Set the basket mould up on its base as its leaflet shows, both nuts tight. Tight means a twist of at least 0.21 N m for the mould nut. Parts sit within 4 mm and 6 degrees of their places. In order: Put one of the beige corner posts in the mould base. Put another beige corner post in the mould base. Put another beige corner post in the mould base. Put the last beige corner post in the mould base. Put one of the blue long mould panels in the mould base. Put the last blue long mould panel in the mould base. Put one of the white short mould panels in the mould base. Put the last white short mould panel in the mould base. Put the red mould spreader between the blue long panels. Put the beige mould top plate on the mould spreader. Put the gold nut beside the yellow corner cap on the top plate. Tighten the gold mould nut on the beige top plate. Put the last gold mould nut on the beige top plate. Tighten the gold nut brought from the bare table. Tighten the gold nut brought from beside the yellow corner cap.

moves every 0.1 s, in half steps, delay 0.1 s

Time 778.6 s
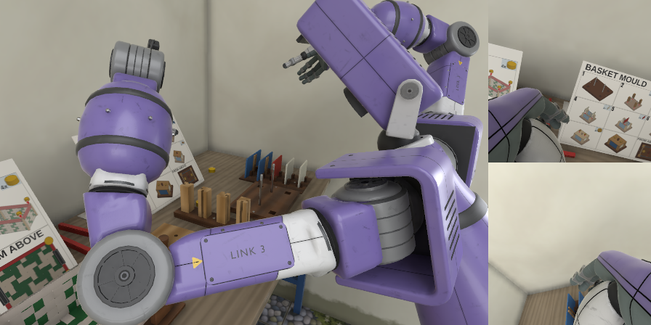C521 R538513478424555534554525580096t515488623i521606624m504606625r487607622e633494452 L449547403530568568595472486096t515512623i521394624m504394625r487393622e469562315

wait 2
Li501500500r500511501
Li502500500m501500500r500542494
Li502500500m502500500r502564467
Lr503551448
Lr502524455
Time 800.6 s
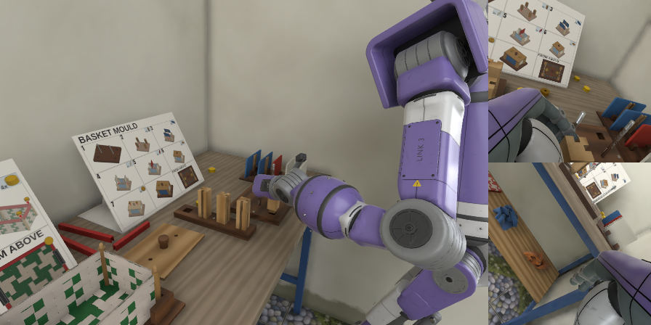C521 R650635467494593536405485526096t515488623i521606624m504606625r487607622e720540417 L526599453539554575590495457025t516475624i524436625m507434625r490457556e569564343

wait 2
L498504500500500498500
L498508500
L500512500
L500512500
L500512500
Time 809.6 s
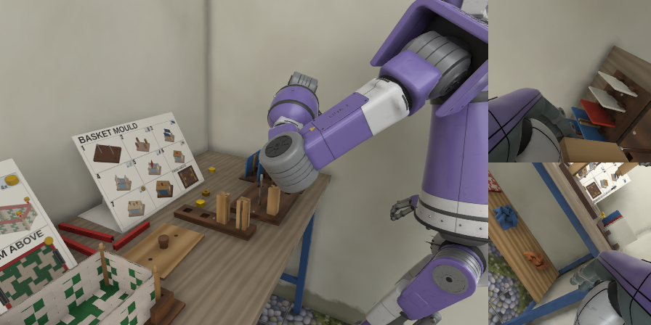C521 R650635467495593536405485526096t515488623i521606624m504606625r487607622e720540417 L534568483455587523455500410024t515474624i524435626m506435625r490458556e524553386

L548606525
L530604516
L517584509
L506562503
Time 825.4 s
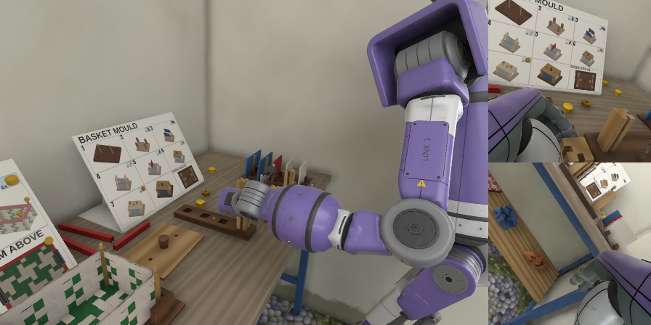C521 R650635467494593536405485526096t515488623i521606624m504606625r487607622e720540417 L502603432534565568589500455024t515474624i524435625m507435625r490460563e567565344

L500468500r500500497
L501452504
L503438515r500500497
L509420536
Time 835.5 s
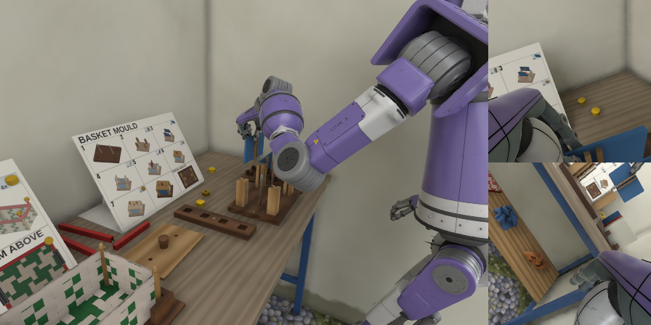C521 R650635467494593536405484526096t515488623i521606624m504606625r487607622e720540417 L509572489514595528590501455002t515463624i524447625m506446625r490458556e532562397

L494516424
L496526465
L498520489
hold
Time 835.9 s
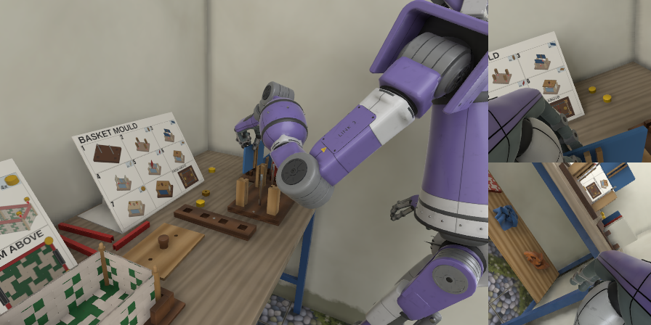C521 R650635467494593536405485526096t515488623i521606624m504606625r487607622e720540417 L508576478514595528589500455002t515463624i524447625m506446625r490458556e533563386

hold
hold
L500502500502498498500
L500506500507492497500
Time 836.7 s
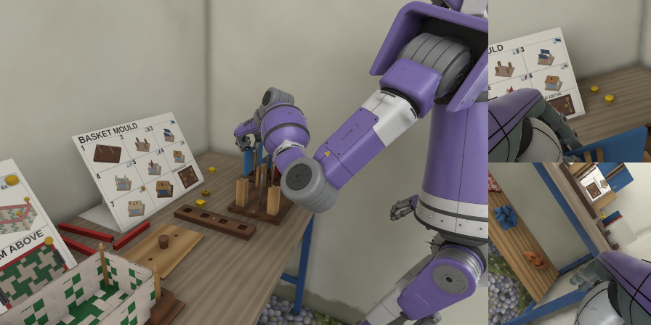C521 R650635467494593536405485526096t515488623i521606624m504606625r487607622e720540417 L508578479515593533592500460002t515463624i524447625m506446625r490458556e535565385

L502512500
L502512500
L500512500
L500512500
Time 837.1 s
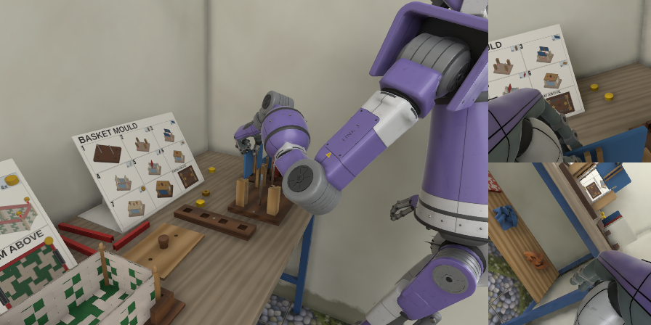C521 R650635467494593536405485526096t515488623i521606624m504606625r487607622e720540417 L508580479515593533591500460002t515463624i524447625m506446625r490458556e536565384

L500512500
L500510500
L500506500
hold
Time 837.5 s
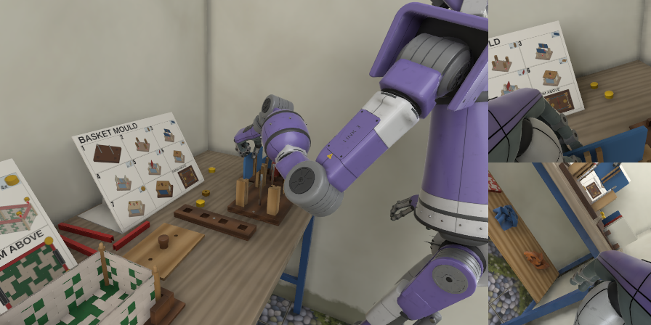C521 R650635467494593536405485526096t515488623i521606624m504606625r487607622e720540417 L508582479515593533591500460002t515463624i524447625m506446625r490458556e537566383

hold
L500516500
L500534500
L500552500
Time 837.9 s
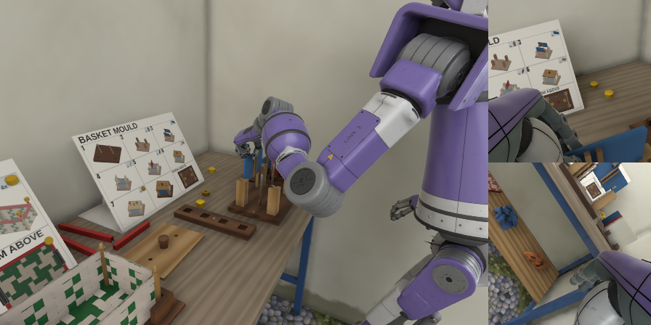C521 R650635467494593536405485526096t515488623i521606624m504606625r487607622e720540417 L508586479515593533591500460002t515463624i524447625m506446625r490458556e538567383

L500560500
L500562500
L500556500
L500542500
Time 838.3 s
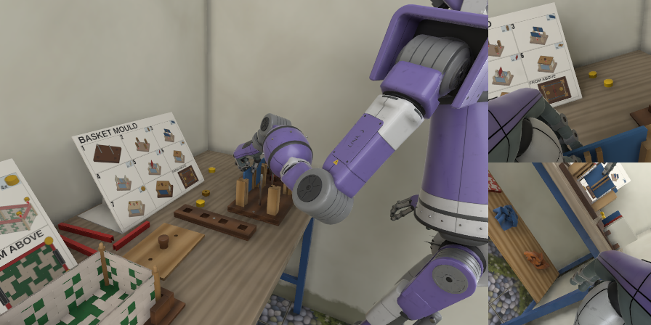C521 R650635467494593536405485526096t515488623i521606624m504606625r487607622e720540417 L508598479515593533591500460002t515463624i524447625m506446625r490458556e542569381

L500528498
hold
L500504500
hold
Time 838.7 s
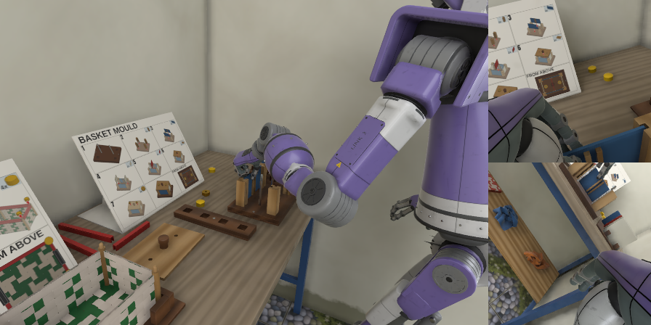C521 R650635467494593536405485526096t515488623i521606624m504606625r487607622e720540417 L508601479515593533592500460002t515463624i524447625m506446625r490458556e543570380

hold
L500500500t501493498i499504499m500503499r500499500
Lt500497500i500501500m500501500
L500498500t500501500i500499500m500499500r500501500
Lt500501500m500499500r500501500
Lt500502500i500498500m500498500
Lt500502500i500497500m500497500
Lt500505500i500493500m500493500r500500502
Li500492500r500501505
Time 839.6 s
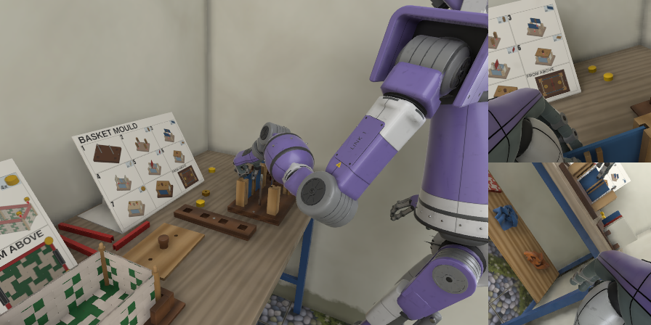C521 R650635467494593536405485526096t515488623i521606624m504606625r487607622e720540417 L508601479515593533592500460008t515466624i524444626m507443625r490458556e543570380

Lt500502500r500501507
Lt500501500m500498500r500502506
Lr500501505
L500492500t500501500m500498500
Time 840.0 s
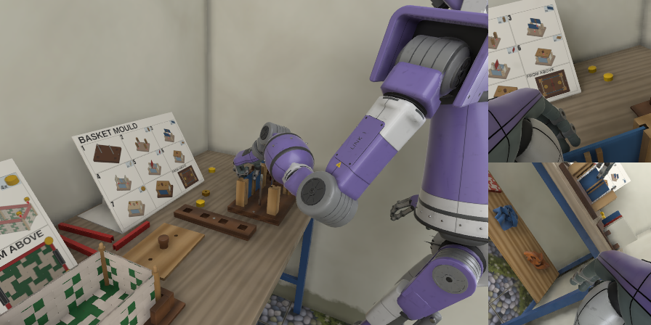C521 R650635467494593536405485526096t515488623i521606624m504606625r487607622e720540417 L508601479515593533592500460018t515469624i524437626m507437625r490460563e543570381

L499478496
L498464498500500502500r500500501e484488501
L499456506498500502500
L510462534493502503500
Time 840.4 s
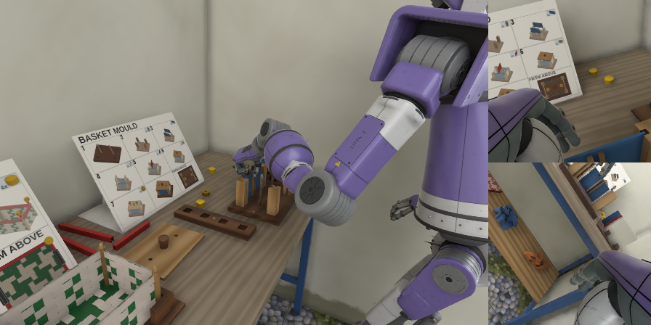C521 R650635467494593536405484526096t515488623i521606624m504606625r487607622e720540417 L508596478514594533591501460019t515470624i524436626m507435625r490460566e541568381

L525480576487502506500
L537492609480502508500
L540498623478502510500
L542498626478504510500
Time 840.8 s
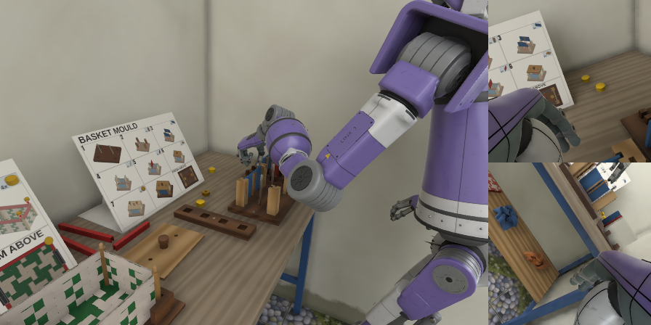C521 R650635467495593536405485526096t515488623i521606624m504606625r487607622e720540417 L513592494510597523591500459019t515470624i524436626m507435625r490460566e541568405

L540498623479504512500
L539498619480504510500
L538502615482502511500
L532506591486502510500
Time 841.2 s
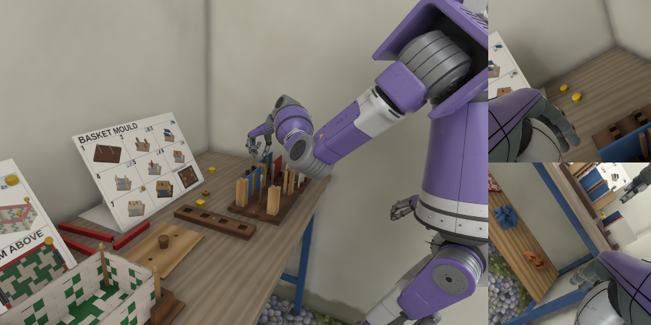C521 R650635467495593536405485526096t515488623i521606624m504606625r487607622e720540417 L520592519504600507590499456019t515470624i524436626m507435625r490460566e547558434

L521508563491502506500
L510508532495502503500
L504506511
L502504502500500500500
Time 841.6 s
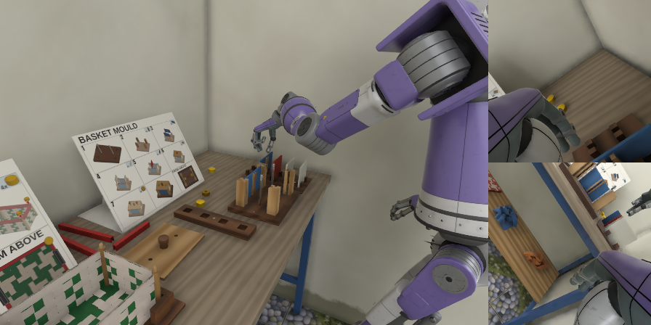C521 R650635467494593536405485526096t515488623i521606624m504606625r487607622e720540417 L524593530500600500589500455019t515470624i524436626m507435625r490460566e552552444

hold
hold
hold
L498512500
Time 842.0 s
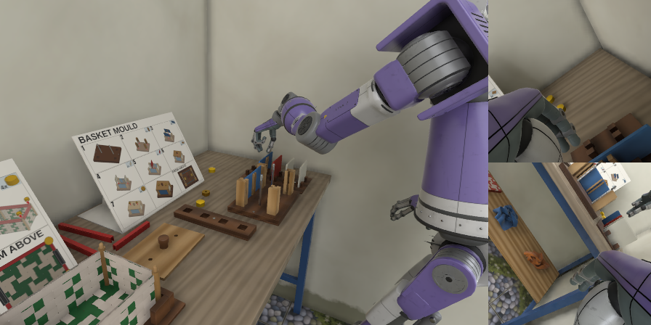C521 R650635467494593536405485526096t515488623i521606624m504606625r487607622e720540417 L524594530500600500589500455019t515470624i524436626m507435625r490460566e552552444

L498526500
L500540500e499504496
L500542500e494500497
L498538498e492498499
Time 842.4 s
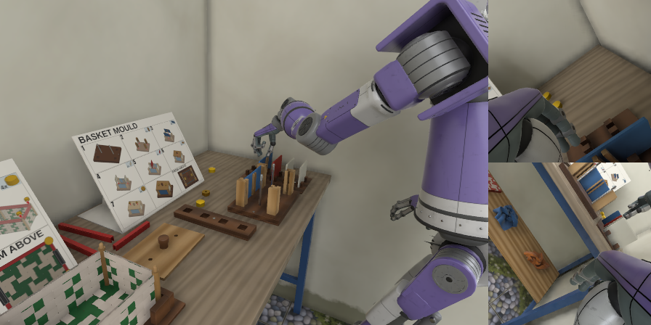C521 R650635467494593536405485526096t515488623i521606624m504606625r487607622e720540417 L524601530500600500589500455019t515470624i524436626m507435625r490460566e552553443

L500530500e498498500
L500520500
hold
hold
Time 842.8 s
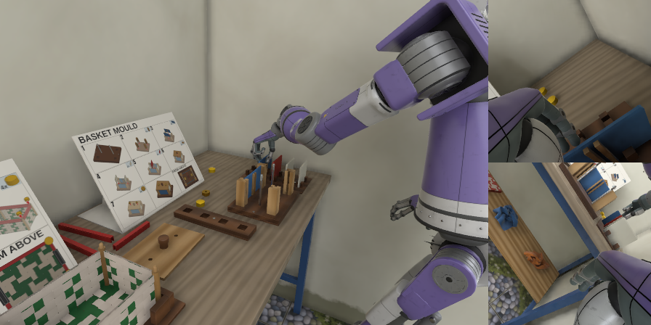C521 R650635467494593536405485526096t515488623i521606624m504606625r487607622e720540417 L524605530500600500589500455019t515470624i524436626m507435625r490460566e552553443

hold
Lt500496500i500506499m500504500
hold
Lt500496500i500506500m500505500
Lt500496500i500504500m500505500
Li500504500m500505500
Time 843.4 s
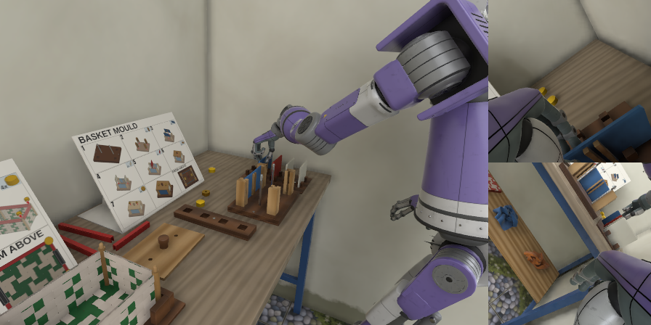C521 R650635467494593536405485526096t515488623i521606624m504606625r487607622e720540417 L524605530500600500589500455010t515466624i524442625m507440625r490460566e552553443

Lt500496500i500505500m500505500
Lt500496500i500505500m500505500
Lt500501500i499500500m500505500
Lt500497499i499502499m500501499
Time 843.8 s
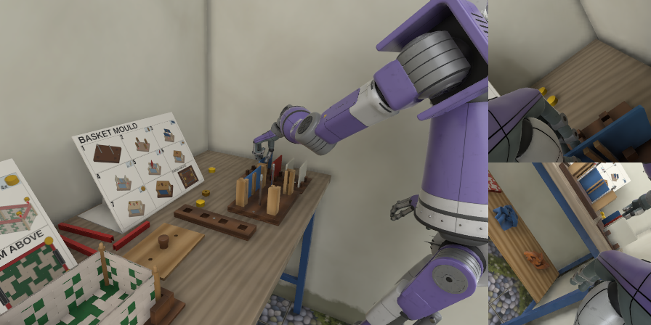C521 R650635467494593536405485526096t515488623i521606624m504606625r487607622e720540417 L524605530500600500589500455003t515464625i524446626m507446626r490460566e552553443

Lt501492497i499504498m499501498r500499499
Lt501487496i499506498m499502498r500500497
Lt501487496i499506498m499504498
L500490500t501489497r500500497
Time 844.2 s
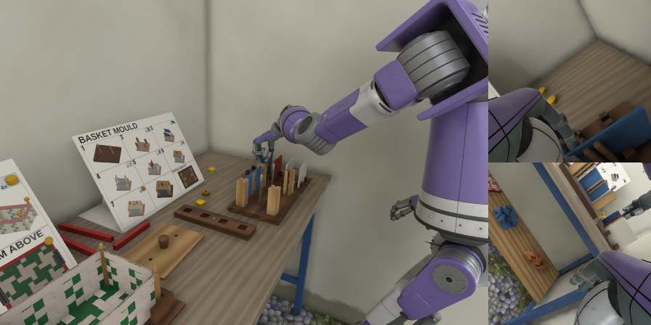C521 R650635467494593536405485526096t515488623i521606624m504606625r487607622e720540417 L524605530500600500589500455002t515463624i524446626m506446625r490460564e552553443

L500474500i498507498m500505498r500500497
L500454500500502500500i498507497
L500438498500508500500m500504498r500500497
L501422496500524500500
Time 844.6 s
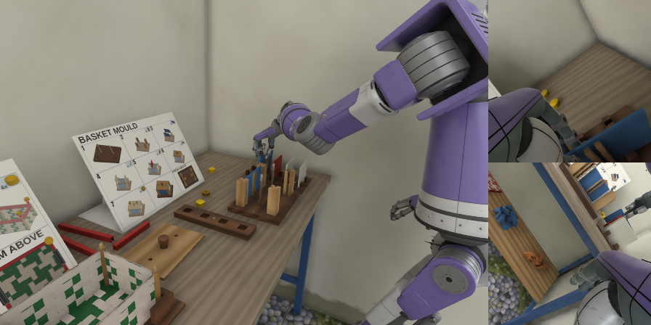C521 R650635467494593536405485526096t515488623i521606624m504606625r487607622e720540417 L524598530500600500589500454002t515463624i524447626m506446625r490460561e549552442

L503408493500546498500i499506498r500499497
L502398488500562498500e439480466
L503390486500572500500e436470470
L502388488498572500500r500499499e443460479
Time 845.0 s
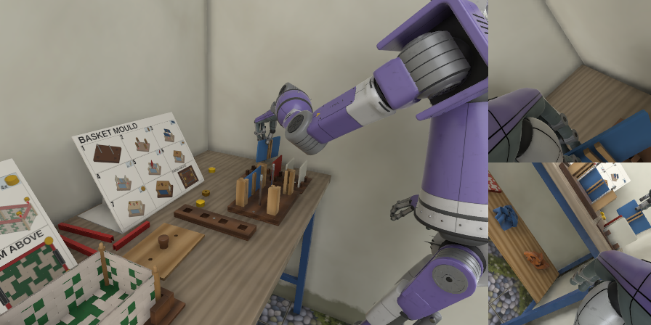C521 R650635467494593536405484526096t515488623i521606624m504606625r487607622e720540417 L525582529500600500573500432002t515463624i524447625m506446625r490459558e542550438

L504388489498574500500e449452488
L505394485500574498500
L507402475500574498500r500499499
L510424457498574498500
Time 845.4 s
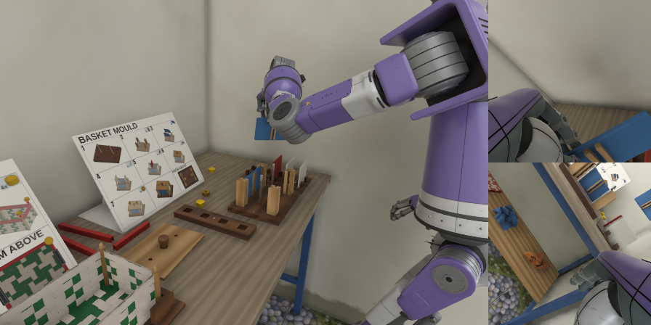C521 R650635467494593536405484526096t515488623i521606624m504606625r487607622e720540417 L526557526499600500523501403002t515463624i524447626m506446625r490458557e529539434

L518446436498574498500
L523474419498572498500
L525490409500572498500
L525498407498574498500
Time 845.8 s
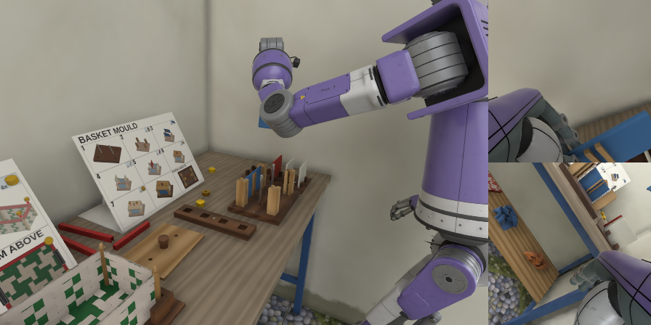C521 R650635467494593536405485526096t515488623i521606624m504606625r487607622e720540417 L530547512499600500472500404002t515463624i524447626m506446625r490457556e523538425

L523500411498574498500
L521502419498574498500
L519506428498574498500e484492475
L518512434498574500500e477476473
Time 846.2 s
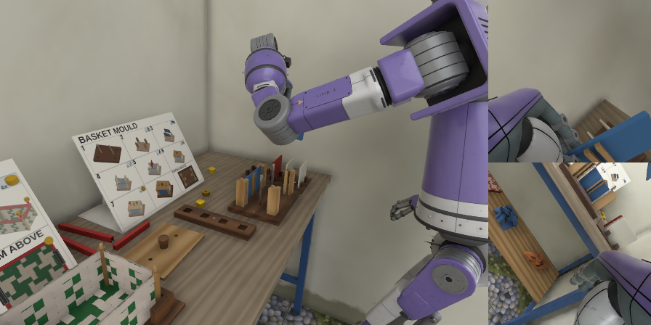C521 R650635467494593536405485526096t515488623i521606624m504606625r487607622e720540417 L534547494500600501428500431002t515463624i524447626m506446625r490457556e520539418

L517522444496574499500e472466474
L513536452496574499500e477462483
L509550463496574497500e489472496
L507558473498572498500e496478509
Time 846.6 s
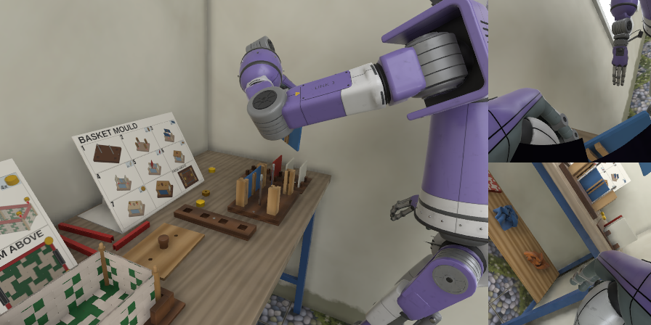C521 R650635467494593536405485526096t515488623i521606624m504606625r487607622e720540417 L538553483499600500403499476002t515463624i524447626m506446625r490457556e516532414

L506570481498572498500e499480518
L505572485500572500500e500476524
L505566487500566500500e501472527
L504560489500552500500e501474525
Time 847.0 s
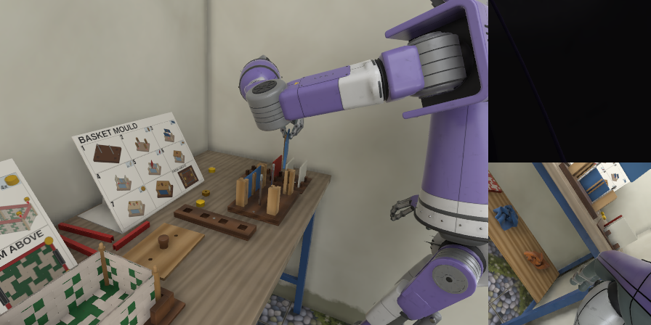C521 R650635467494593536405485526096t515488623i521606624m504606625r487607622e720540417 L539567479500600500404500527002t515463624i524447626m506446625r490457556e515527419

L501550494500530500500e501488514
L498534498500512500500
hold
L500502500t502489496i498507497
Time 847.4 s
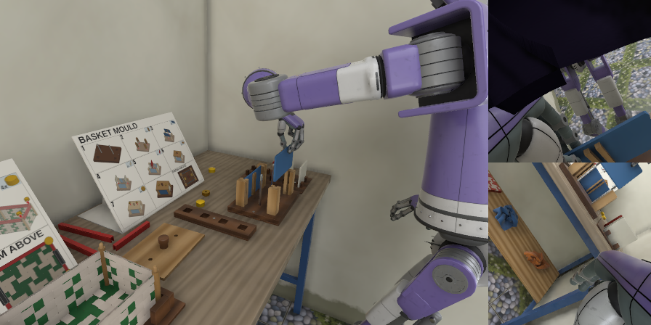C521 R650635467494593536405485526096t515488623i521606624m504606625r487607622e720540417 L539576478500600500411500545002t515463624i524447626m506446625r490457556e516526421

hold
hold
L500500500500498502500
L502502500495494503500
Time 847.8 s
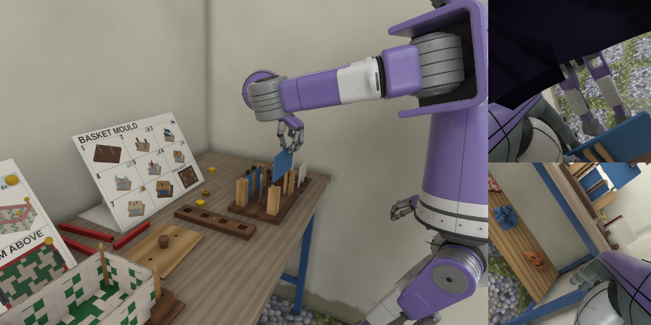C521 R650635467494593536405485526096t515488623i521606624m504606625r487607622e720540417 L539576478500600500411500545002t515463624i524447625m506446625r490457556e516526421

L502502500493490503500
L504502503493490503500
L502504500495492503500
L502508500
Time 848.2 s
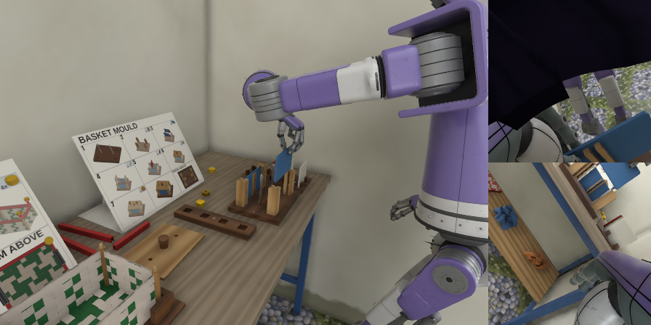C521 R650635467494593536405485526096t515488623i521606624m504606625r487607622e720540417 L540576478498600496408500539002t515463624i524447625m506446625r490457556e516527421

L500512500
L500512500
L500512500
L500512500
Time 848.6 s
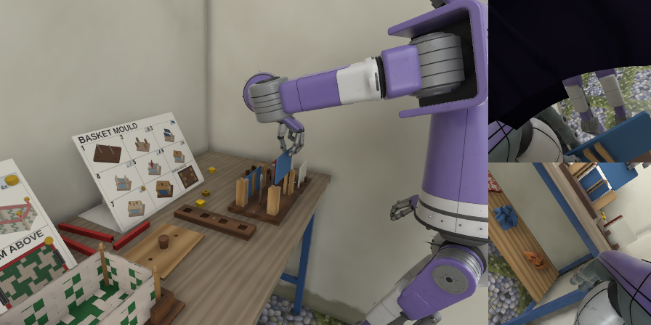C521 R650635467494593536405485526096t515488623i521606624m504606625r487607622e720540417 L540579478497600495408500538002t515463624i524447625m506446625r490457556e517528421

L500512500
L500512500
L500512500
L500510500
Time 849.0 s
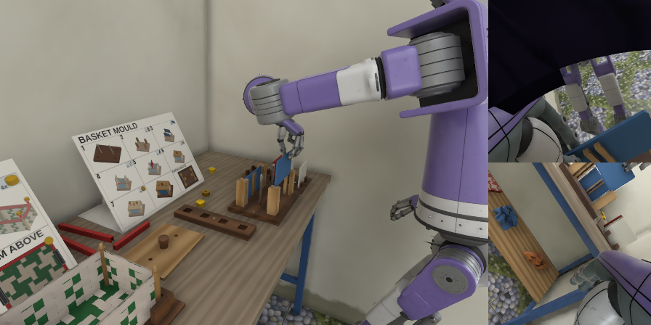C521 R650635467494593536405485526096t515488623i521606624m504606625r487607622e720540417 L540581478497600495408499538002t515463624i524447625m506446625r490457556e517529421

hold
hold
hold
L500512500
L500526500
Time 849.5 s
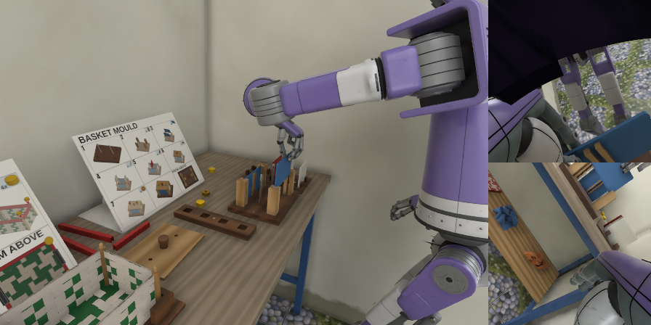C521 R650635467494593536405485526096t515488623i521606624m504606625r487607622e720540417 L540582478497600495408499538002t515463624i524447625m506446625r490457556e517529421

L500540500
L500546500
L500552500
L500550500
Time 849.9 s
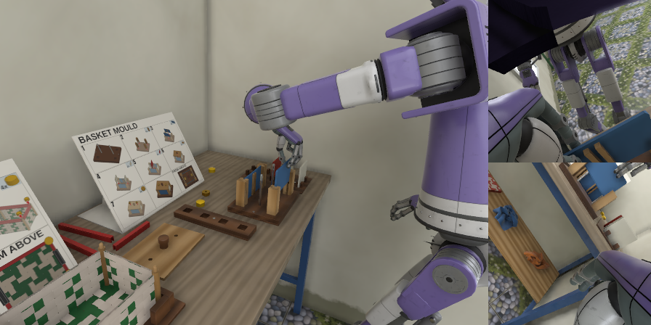C521 R650635467494593536405485526096t515488623i521606624m504606625r487607622e720540417 L540591478498600495408500538002t515463624i524447625m506446625r490457556e519534422

L500546500
L500538500
L500528500e505504505
L500520500
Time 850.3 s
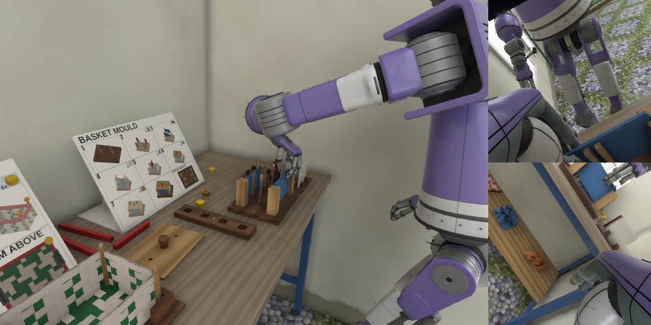C521 R650635467494593536405485526096t515488623i521606624m504606625r487607622e720540417 L540600478497600495408500538002t515463624i524447625m506446625r490457556e521537423

hold
hold
hold
Lt502491497i499505498m500502499
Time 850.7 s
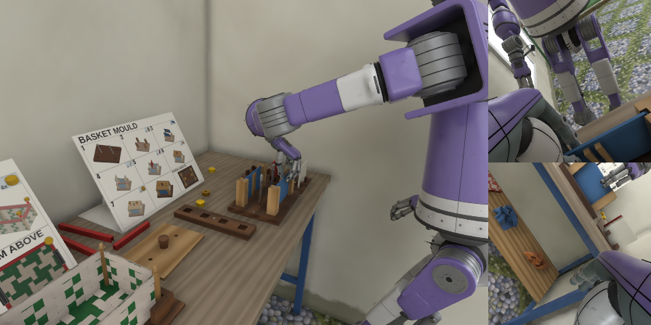C521 R650635467494593536405485526096t515488623i521606624m504606625r487607622e720540417 L540601478497600495408499538002t515463624i524447625m506446625r490457556e521537423

L500498500t501497499i500502499m500501499
Lt500501500i500499500m500499500
Lt500501500i500499500m500499500
Lt500502500i499498500m500498500
Lt500502500i500498500m500498500
Lt500506500i500493500m500494500r500501502
